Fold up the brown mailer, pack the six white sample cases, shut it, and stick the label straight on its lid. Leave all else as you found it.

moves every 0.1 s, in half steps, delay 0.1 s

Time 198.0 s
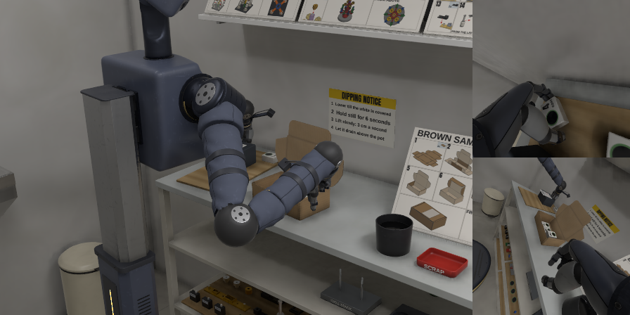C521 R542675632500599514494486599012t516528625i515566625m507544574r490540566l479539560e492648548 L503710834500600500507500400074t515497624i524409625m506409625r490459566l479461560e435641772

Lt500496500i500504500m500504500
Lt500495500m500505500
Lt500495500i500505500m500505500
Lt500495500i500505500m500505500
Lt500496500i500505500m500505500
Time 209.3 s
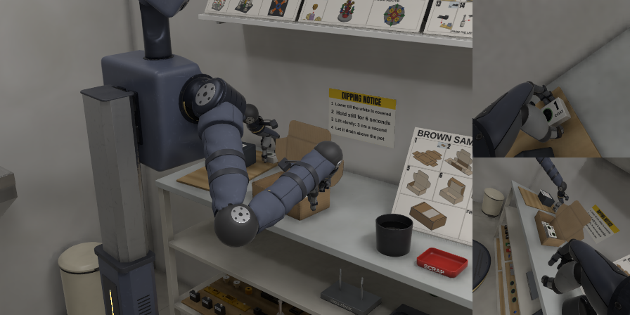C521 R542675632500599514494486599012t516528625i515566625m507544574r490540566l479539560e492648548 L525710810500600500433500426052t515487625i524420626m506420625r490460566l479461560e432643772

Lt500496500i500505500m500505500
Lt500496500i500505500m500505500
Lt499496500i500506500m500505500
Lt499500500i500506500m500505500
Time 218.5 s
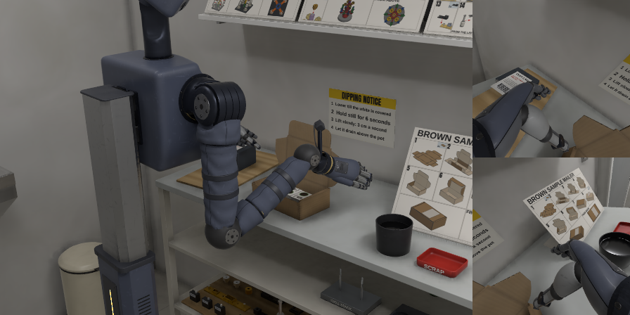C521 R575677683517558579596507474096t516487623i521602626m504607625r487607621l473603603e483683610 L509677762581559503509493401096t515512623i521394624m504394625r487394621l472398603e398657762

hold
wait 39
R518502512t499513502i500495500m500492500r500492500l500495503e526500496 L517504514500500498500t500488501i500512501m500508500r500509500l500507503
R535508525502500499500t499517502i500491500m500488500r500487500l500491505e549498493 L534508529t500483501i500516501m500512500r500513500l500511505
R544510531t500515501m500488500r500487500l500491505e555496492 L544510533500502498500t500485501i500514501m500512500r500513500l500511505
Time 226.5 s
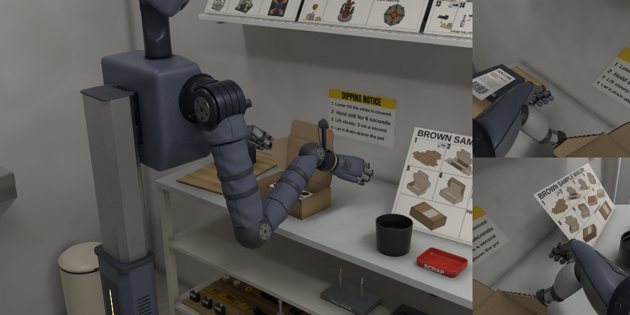C521 R581680696519557580596506473070t516500624i521585625m504585625r487585621l473583611e501681604 L524680764582558503508494401068t515499624i521416626m504415625r487414621l473413609e410661760

Rt501502500 Lt502498500
Rt501503500 Lt501498500
Rt500504499l500499500 Lt501497500
Rt500504499l499503499 Lt501498500
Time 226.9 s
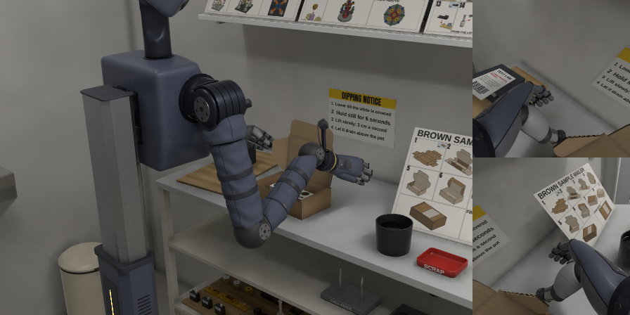C521 R580680696519557580596506473067t516503624i521585625m504585625r487585621l473584611e501681604 L524680764582557503508494401065t516495624i521416626m504415625r487414621l473413609e410661760

Lt501498500
Rt499501500l499506498
hold
hold
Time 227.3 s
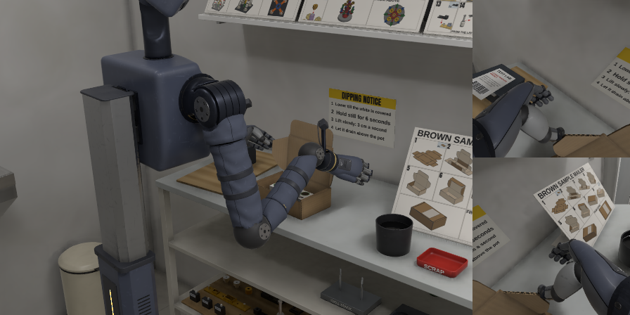C521 R580680696519557580596506473061t516509624i521585625m504585625r487585621l473583611e501681604 L524680764582557503508494401060t516491624i521416626m504415625r487414621l473413609e410661760

Rt499499500 Lt500501500
Rl500499500
R498500501500502500500t499498501l499504499 L499500496500498500500
R489498502497506503500t499498501e499502506 L493498486499492504500
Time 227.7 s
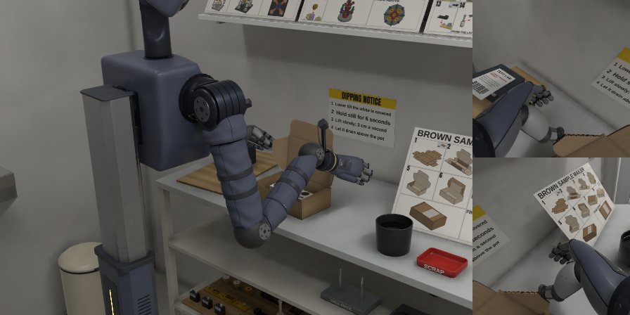C521 R580680696519557580596506473060t515510624i521585625m504585625r487585621l474583611e501681604 L524680764582557503508494401060t515490624i521416626m504415625r487414621l473413609e410661760

R479496501495510505500e498502508 L489496477496486507500
R471496499495514503500e492502506 L490494471499482506500
R467494502496516499500l500500499e491502502 L494494466501484502500t501503500
R466494506t501497500e499500498 L500496463501490502500
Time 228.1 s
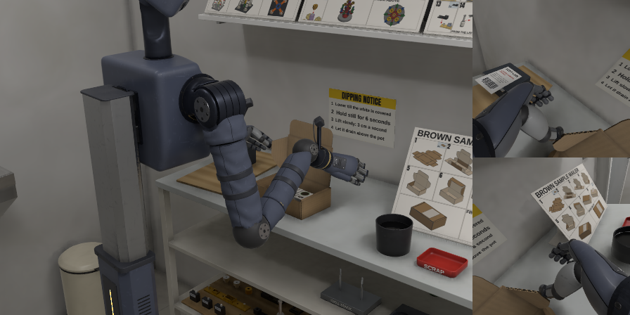C521 R577680695522560577594508467059t514510625i521585625m504585625r487585621l473586610e500681605 L522680761579560509517493402059t514489624i521416626m504415625r487414621l473413609e414664757

R468496513t501496499l500500499e495502503 L508500465t502504500
R473498518t502496499l499504498e491502510 L514500468
R477500521e500500508 L514500475
R486500515e505500503 L509500486
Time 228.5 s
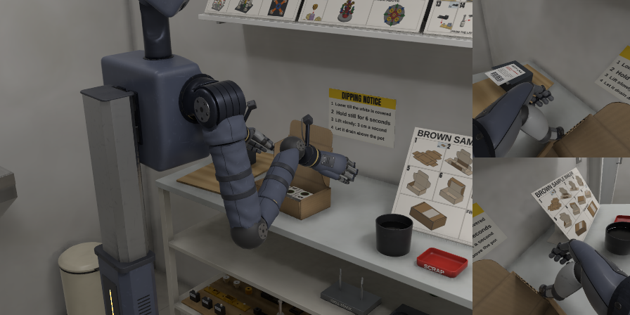C521 R570679698526561575593506463059t514510624i521585625m504585625r487585621l474582611e499682606 L523679753578561513521494403059t515490624i521416626m504415625r487414621l473413609e419667753

R495498505e504500501 L503500495
Rt502495500e502500500 Lt501504499
hold
R500500502502496500500t501504501i500495500m500495500r500495500l499502498 L500500498499504498500t500497500i500505500m500505500r500505500l500506500
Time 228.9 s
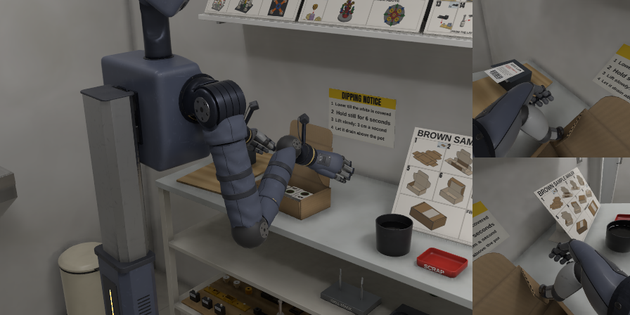C521 R568679699526561575593506463060t514510624i521585625m504585625r487585621l473583611e500682606 L524679752578561513521494403059t515490624i521416626m504415625r487414621l473413609e421668751

R498500508504478501500t501505500l499495498 L507498496499522496500t500495501
R495498511506462501500t501505500i500495500m500495500r500495500 L512498493497540495500t500495501i500505500m500505500r500505500l500505500e462470540
R497498514506454501500t500503500i500495500m500495500r500495500l500498499 L514498493497546495500t500501500i500501500m500501500r500505500l500503500e458460550
R499498514505452503500t501504500m500498500l500499500 L516498493495548495500t501491498i500507499m500504499e460458546
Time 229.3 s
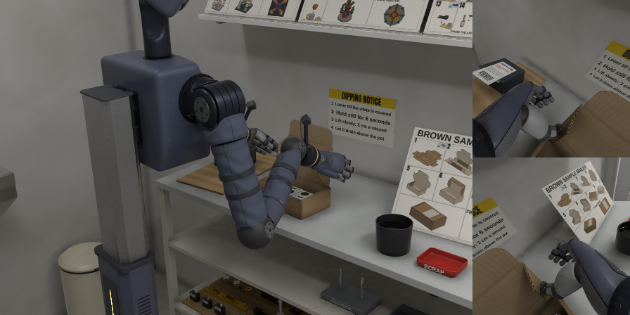C521 R567679701514559580597508478048t515517624i521580625m504580625r487580621l473579609e505679600 L526679750581559500505492400047t515482624i521421626m504420625r487419621l473419609e416665756

R503500515505452503500t502517497i500490499m500495499r500498500l500500501 L515500497495548495500t502477495i500514498m500508499e465456545
R505500514505452503500t503529492i500483497m500491498 L514500501495546495500t504469491i500519496m500511498e471450545
R505502514505452505500t500491501i500502500m500499500 L514502503495546497500t500512503i500496501m500499501
R505502515505454505500t500478504 L516502504495548497500t499527505
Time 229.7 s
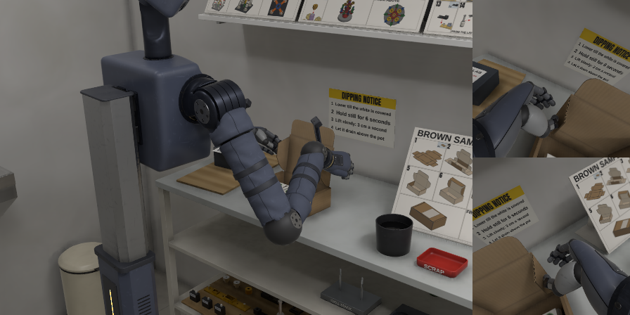C521 R566679704482556581598510515020t515535621i521568624m504574624r487577621l472579610e522669588 L529679748577556469470490405014t516460619i521435623m504428624r487423621l472421609e409655766

R502502517505454505500t500469505l500500499 L519500498495548495500t499535506
R497502520505454505500t502478502 L520500492495548495500t501525501
R499500520505456505500t502487500 L520500492495544497500t502515500
R497500520503462503500t502494500 L520498494495538497500t502507500
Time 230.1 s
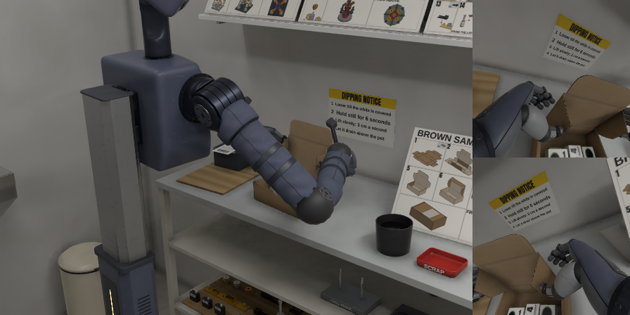C521 R565679708453552571587512548050t514511625i521576625m504576625r487577621l472579609e540654586 L532679747562552441437488423051t514490625i521424626m504424625r487423621l472421609e410642774

R494500525501476502500t501501500 L525498491497522497500t502501500
R489500528t501505500 L525498489t502495500
R492498519t501507500 L515500489t502492500
R494500507t501507500 L505500497t501490500
